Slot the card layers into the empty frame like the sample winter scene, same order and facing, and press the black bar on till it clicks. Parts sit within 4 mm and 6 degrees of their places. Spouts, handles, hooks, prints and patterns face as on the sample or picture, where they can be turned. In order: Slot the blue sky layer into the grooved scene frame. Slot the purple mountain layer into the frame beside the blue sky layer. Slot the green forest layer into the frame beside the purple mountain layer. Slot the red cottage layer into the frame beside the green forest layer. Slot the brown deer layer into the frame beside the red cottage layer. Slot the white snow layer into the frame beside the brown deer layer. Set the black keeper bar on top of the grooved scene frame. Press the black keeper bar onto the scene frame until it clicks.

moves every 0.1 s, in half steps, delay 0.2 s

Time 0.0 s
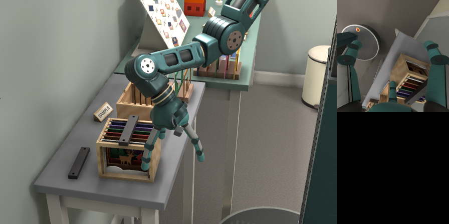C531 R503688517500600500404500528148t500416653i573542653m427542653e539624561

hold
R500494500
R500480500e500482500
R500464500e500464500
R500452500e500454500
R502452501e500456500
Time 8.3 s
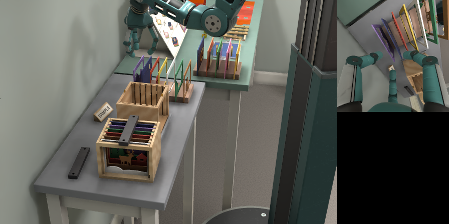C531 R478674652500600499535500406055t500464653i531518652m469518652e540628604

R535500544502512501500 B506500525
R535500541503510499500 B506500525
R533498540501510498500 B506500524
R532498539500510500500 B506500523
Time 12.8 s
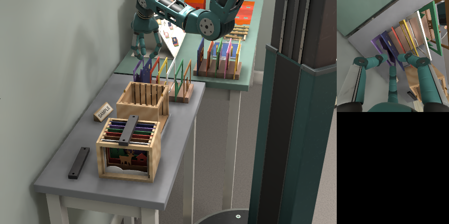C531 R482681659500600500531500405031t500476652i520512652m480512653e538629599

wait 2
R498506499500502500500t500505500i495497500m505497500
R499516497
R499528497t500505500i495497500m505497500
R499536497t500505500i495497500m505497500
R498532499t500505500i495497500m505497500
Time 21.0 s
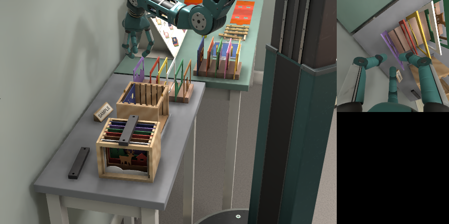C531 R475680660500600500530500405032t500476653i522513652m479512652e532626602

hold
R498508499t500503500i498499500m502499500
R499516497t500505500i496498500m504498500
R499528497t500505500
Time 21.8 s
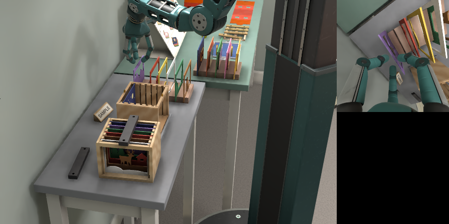C531 R475686660501600500530500405023t500481653i518510652m482510652e532626602

Rt500505500i496498500m504498500
R500500500t500505500i496498500m504498500
Rt500505500i496497500m504498500
Rt500505500i496497500m504498500
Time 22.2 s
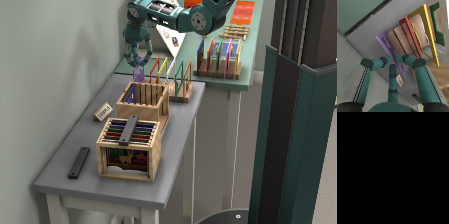C531 R475689660501600499529499404012t500488653i514508653m487508652e531626602

Rt500503500i499500500m504498500
Rt500500499m504497500
Rm505497500
Rt500503499i497498499m502499499
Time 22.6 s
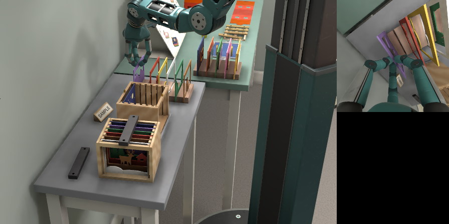C531 R475689660501600500529499404004t500492653i511506653m491505653e531626602

R500498500t500509497i490494495m508496495
R500488500t500514493i483490490m514492489
R501472498t500517490i480488486m518489486
R498448492i481489487
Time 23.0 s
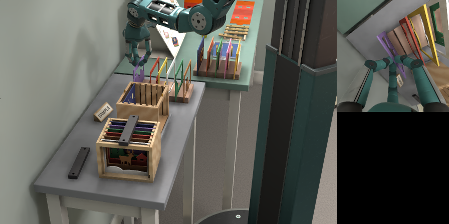C531 R475688660501600500529499404001t500493653i511506653m493504652e531626602

R497424483i481489487
R494402474m517490488
R494392467t500515491
R492394455
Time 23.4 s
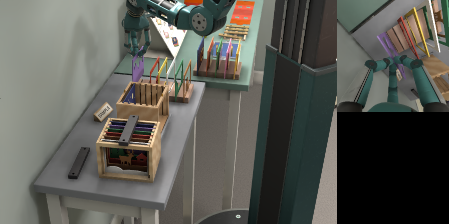C531 R475676658500600500529500404000t500494652i510506652m494503652e532627601

R493406439
R497442416
R501476393498500496500
R502498380
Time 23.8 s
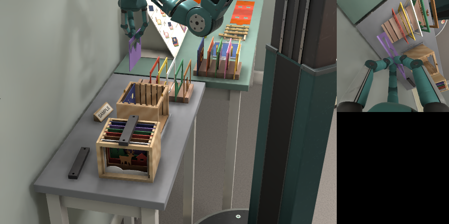C531 R473656647500600500529500404000t500494652i510506652m494503652e529626599

R504502379498500496500
R504504379498500496500
R502502385498500496500
R501502393
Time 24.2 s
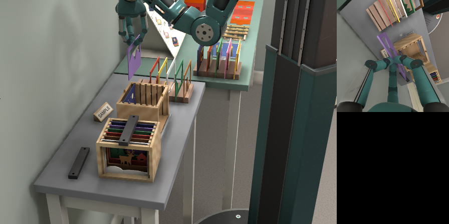C531 R474655623502600500530499404000t500494652i510506652m494503652e532629589

R502504409498500496500
R503508436
R501512464
R500514486
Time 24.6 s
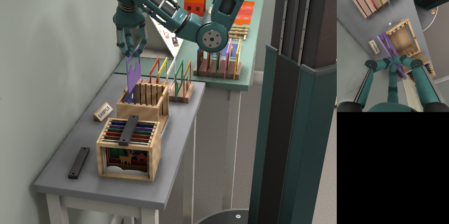C531 R474655603504600499530498404000t500494652i510506652m494503652e534631581

R499512497
R500506500
R500502500
hold
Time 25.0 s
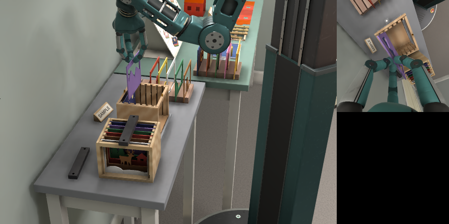C531 R474658600505600499529497404000t500494652i510506652m494503652e535631580

hold
R503502499505498503500
R503506499508496506500
R503512499507496505500
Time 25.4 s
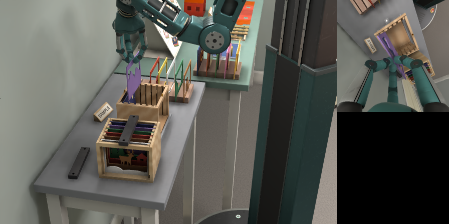C531 R474658599505600499530498405000t500494652i510506652m494503652e535631580

R501518498
R500530500
R500542500
R500564500
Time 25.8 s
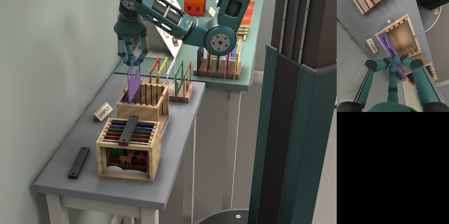C531 R475661599502600503532502405000t500494652i510506652m494503652e538632579

R500582500
R500586500
R502578501
R500558500
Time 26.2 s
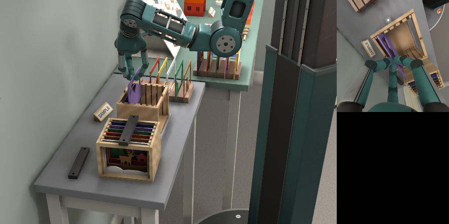C531 R475675599502600503532502405000t500494652i510506652m494503652e542633579

R500538500
R500518500
hold
hold
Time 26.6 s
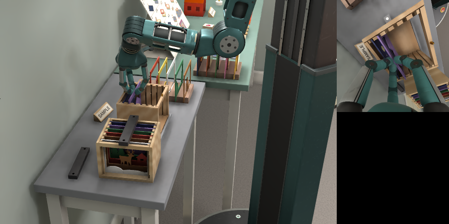C531 R475686600502600503532502405000t500494652i510506652m494503652e545634579

R500500500t500512493i485492491m513492491
R500502500t500504498i495497497m505497497
Rt500499500i501500500m499500500
Rt500499500
Rt500498500i501501500m499501500
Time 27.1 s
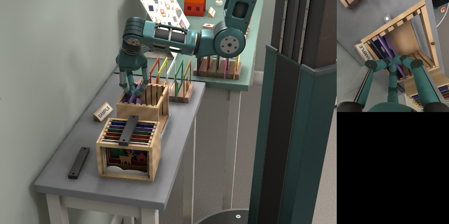C531 R475686600502600503532502405000t500493652i510506652m494504652e545634579

R500498500t500498499i501501499m498501499
R500486500t500493499i504503499m495503499
R502472501t500486500i509505500m489506500
R505448506t500486500i510506500m488507501
R514432519i506504500
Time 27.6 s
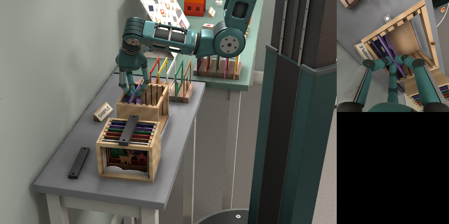C531 R475686600502600503532502405007t500489652i513507652m491505651e545634579

R535448551i502501500
R558480581
R570500599499502502500
R571502602499502502500
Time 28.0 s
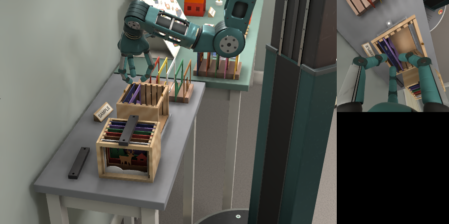C531 R478675604502600503532502405032t500476652i521512652m479512652e546634580

R572504600
R570504599500500500500
R568504598
R568504598499500502500
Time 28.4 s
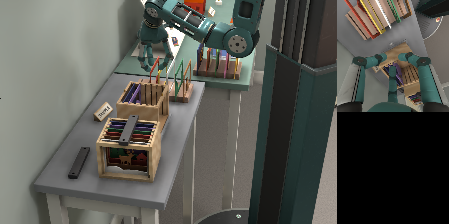C531 R492675625501600501531501405032t500475652i521512652m479512652e555635581

R564506590
R555508579500502500500
R537514552
R520518528
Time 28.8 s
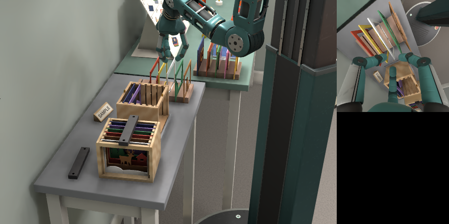C531 R506676644500600500531500405032t500475652i521512652m479512652e557635583

R506520509
R502518501
hold
hold
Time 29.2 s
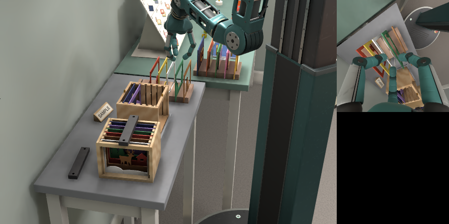C531 R511679652500600500530500405032t500475652i521512652m479512652e557635585

hold
R500504500t500504500i496498500m504498500
R500510500
R501518498501500503500i496498500m504498500
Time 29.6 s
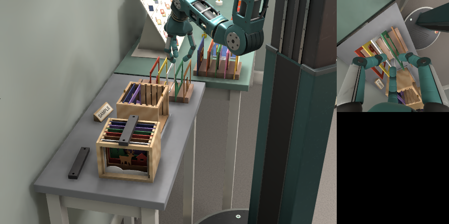C531 R511680652500600500530500405032t500475652i521512652m479512652e557635584

R502524497t500504500i496498500m504498500
R502530497i496498500m504498500
R501528498t500504500i496498500m504498500
R500522500t500504501i496498500m504498500
